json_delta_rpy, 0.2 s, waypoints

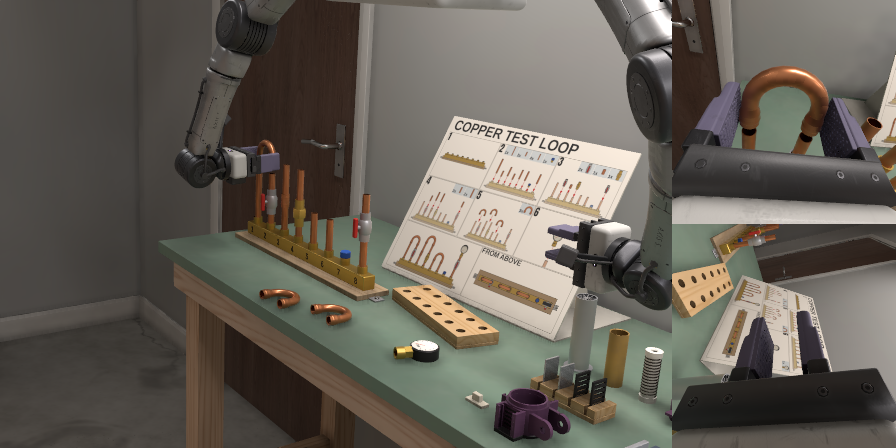R 104 -245 233, 0 100 -1, 0 1 100, 27. L 98 628 203, 100 0 5, 0 -100 0, 78. Base. Camera -902 -1077 586, 56 79 -26, 82 -57 5

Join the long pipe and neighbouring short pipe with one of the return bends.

{"right": {"position": {"x": 0.1, "y": 0.0, "z": 0.1}}, "left": {"position": {"x": 0.0, "y": 0.0, "z": -8.0}, "rotation": {"roll": 0.0, "pitch": 0.1, "yaw": 0.2}, "grip": 0.72}, "base": {"forward": 0.1, "left": -0.1, "turn_left": 0.0}}
